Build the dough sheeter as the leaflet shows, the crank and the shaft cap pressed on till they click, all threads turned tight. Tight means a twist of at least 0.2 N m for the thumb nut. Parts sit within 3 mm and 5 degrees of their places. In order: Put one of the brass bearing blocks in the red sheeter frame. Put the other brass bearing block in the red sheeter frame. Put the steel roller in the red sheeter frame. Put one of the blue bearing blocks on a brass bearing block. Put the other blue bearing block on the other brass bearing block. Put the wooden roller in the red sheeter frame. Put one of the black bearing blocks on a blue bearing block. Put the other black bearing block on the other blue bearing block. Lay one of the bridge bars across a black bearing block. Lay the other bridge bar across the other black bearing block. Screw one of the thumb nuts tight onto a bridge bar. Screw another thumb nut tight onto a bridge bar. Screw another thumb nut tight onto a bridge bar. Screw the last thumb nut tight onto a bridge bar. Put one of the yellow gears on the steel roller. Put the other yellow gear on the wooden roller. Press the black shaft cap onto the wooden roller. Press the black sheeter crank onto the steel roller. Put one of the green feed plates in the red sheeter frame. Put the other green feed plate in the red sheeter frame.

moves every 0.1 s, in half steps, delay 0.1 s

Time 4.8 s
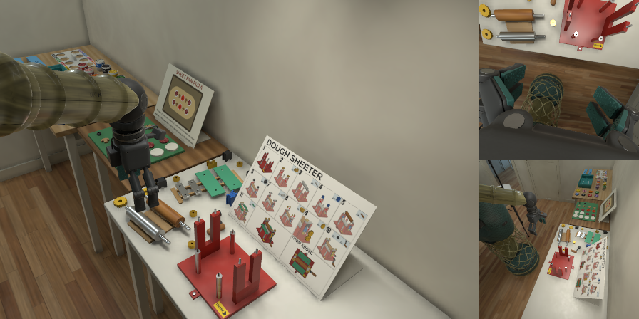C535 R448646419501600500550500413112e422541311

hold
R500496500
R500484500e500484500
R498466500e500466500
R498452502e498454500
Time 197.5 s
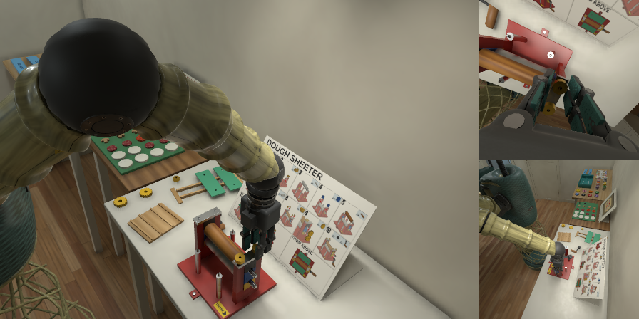C535 R518683414500600500584500446029e468548336

R500500500500388498500e513548445
R498498502500386498500
R498498502500388500500
R500498502500390500500e512544461
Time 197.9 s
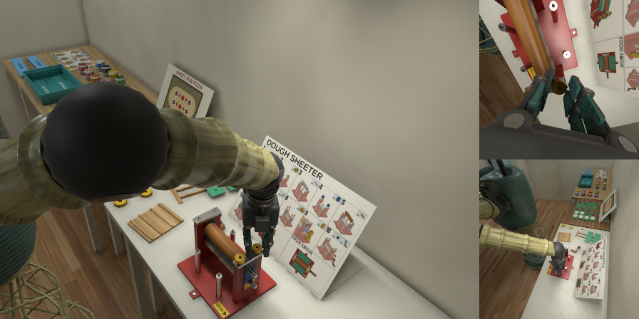C535 R518683414501600500599499516029e470556328

R500500502500392500500
R500502500500392500500
R500500500502392500500e508538470
R498500502500392500500
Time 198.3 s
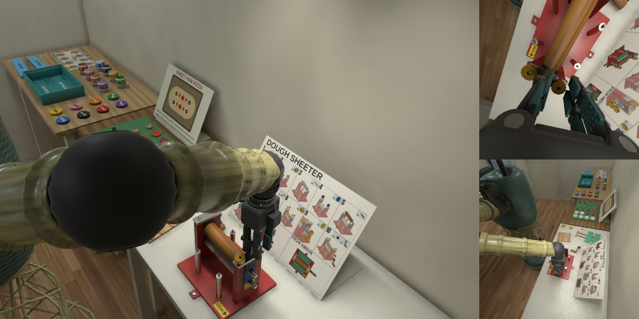C535 R518683414501600500557500582029e472564321

R498498500500396500486e505532478
R498500502500456500500e498490508
R500500502500542500500e490456532
R500500502500594500500
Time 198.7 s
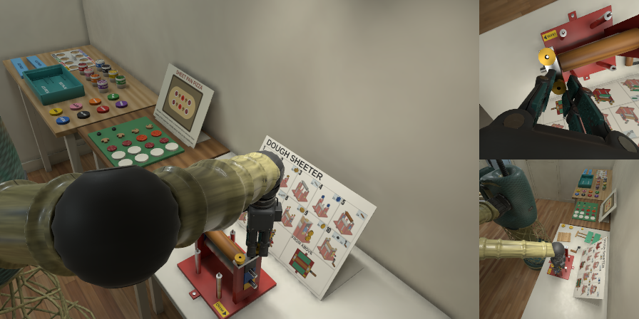C535 R518683414500600500498500600023e473568318

R498498502500608500500
R498500502500610500500e490456538
R498500502500614502500
R498500502500614502500e489454548
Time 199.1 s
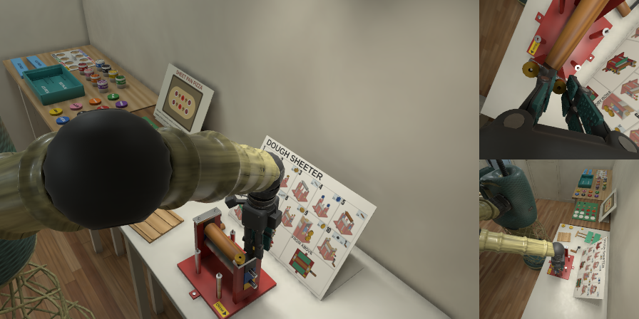C535 R518683414501600500565499576021e470558326

R498500502498614502500e487452551
R498500502498614502500
R498500502498614502500e483452563
R498500502498616500500
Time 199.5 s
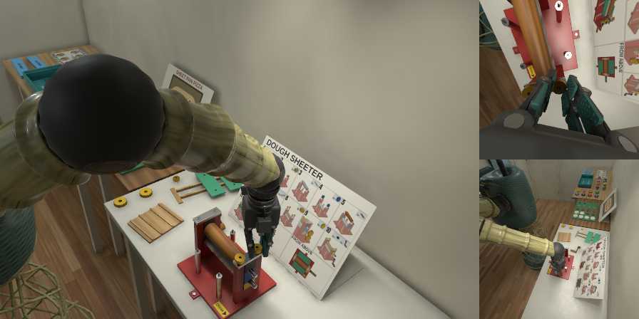C535 R518683414500600501600500503021e468548336

R498500502498614500500e480452575
R496500502498614502500
R496500502498612502500
R496500502498614502500e478462585
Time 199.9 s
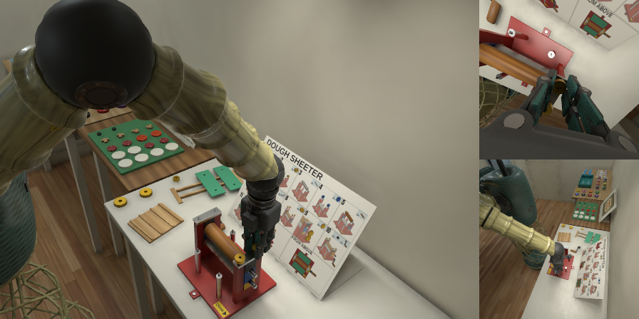C535 R518683414501600501569500427021e463538351

R496500502498614502500
R496502502498612500500
R496502502498614500500
R496502502498614502500e477480589
